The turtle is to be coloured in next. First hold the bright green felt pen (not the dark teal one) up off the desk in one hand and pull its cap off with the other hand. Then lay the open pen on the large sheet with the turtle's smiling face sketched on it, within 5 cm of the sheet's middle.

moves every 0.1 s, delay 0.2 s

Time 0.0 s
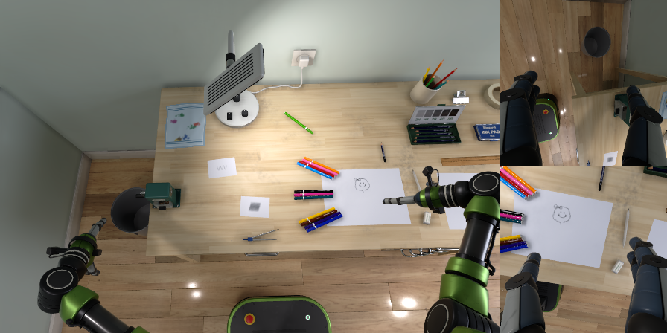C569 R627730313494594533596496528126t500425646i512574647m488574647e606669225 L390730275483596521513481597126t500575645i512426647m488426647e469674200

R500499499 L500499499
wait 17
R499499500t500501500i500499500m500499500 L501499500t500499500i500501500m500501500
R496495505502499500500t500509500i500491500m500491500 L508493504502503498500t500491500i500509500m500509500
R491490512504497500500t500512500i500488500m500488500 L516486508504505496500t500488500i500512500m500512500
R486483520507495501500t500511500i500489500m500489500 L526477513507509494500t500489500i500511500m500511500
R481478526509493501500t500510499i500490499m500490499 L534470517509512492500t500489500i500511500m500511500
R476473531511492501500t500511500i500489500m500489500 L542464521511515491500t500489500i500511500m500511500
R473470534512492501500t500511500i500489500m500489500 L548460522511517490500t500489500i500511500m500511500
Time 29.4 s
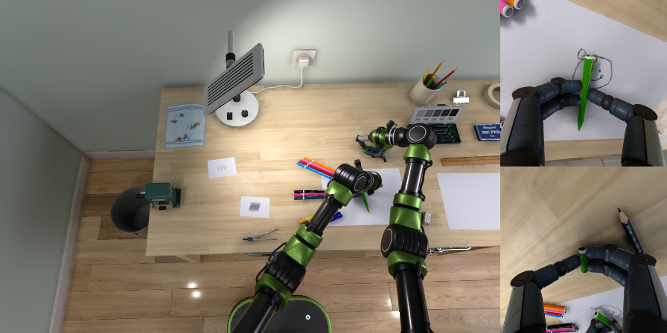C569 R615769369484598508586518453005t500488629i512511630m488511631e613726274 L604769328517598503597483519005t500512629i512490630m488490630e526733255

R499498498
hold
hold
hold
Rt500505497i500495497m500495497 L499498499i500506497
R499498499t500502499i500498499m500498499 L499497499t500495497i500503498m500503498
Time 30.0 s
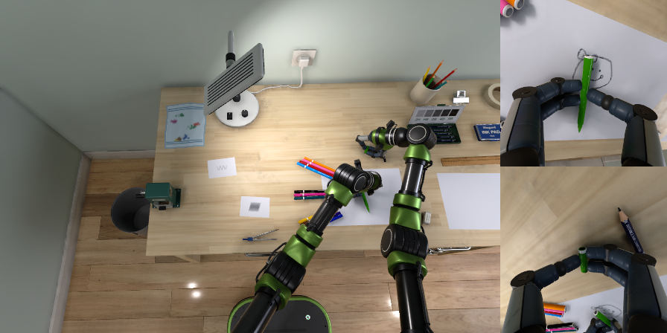C569 R614768369484598508586518453005t500488629i512511630m488511631e613726274 L604769328517598503597483519005t500512629i512490630m488490630e526733255

R499497499t500499500i500501500m500501500 L499496499t500501499i500498499m500498500
R499496499t500498500i500502500m500502500 L499496499t500504500i500495500m500495500
R499495499t500497500i500503500m500503500 L499496499t500505501i500494501m500495501
R499494499t500497500i500503500m500503500 L499495499t500504501i500495501m500495501
R499488498 L498489498i500498501m500498501
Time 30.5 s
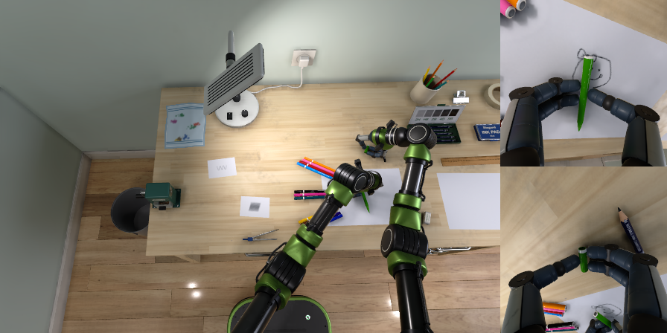C569 R614768369484598508586518453010t500486629i512513630m488513631e613726274 L604768328517598503597483519012t500515629i512486630m488486630e526733255

R499481496m500502500 L497481497m500499500
R498469490t500499500i500501500 L493470492
R497461483 L489461488
R496457475 L483457482t500499500
R495458471 L480458478
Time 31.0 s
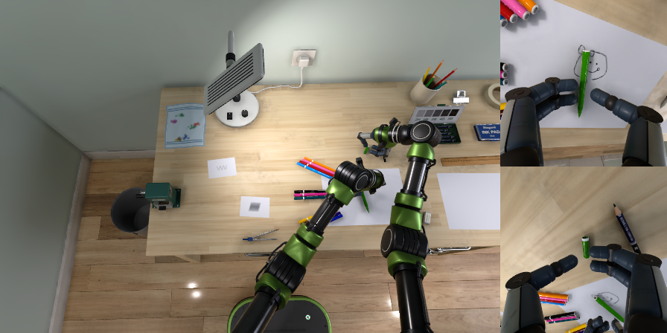C569 R614759367485598509586518453015t500483629i512515630m488516631e613727273 L603759326517598503597482519017t500518629i512484631m488484631e526733255

R496467473 L481467479
R497477479 L485477484
R498487487 L491488491
hold
hold
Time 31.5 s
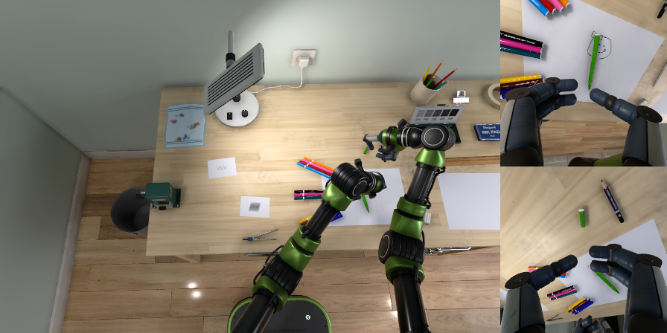C569 R613746357485598509586518453015t500483629i512516630m488516631e613732270 L596746319517598504597482519016t500517629i512484631m488484631e524736253

hold
hold
hold
hold
hold
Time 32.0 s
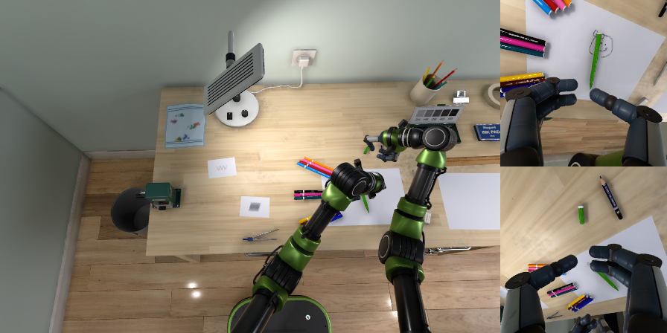C569 R613745357484598508586518453015t500483629i512516630m488516631e613732270 L596746319517598503597483519016t500517629i512484631m488484631e524736253

hold
hold
hold
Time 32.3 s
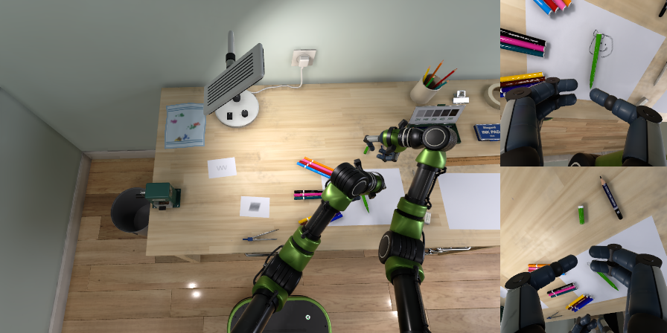C569 R613745357484598508586518453015t500483629i512516630m488516631e613732270 L596746319517598503597483519016t500517629i512484631m488484631e524736253

hold
R499499499
done
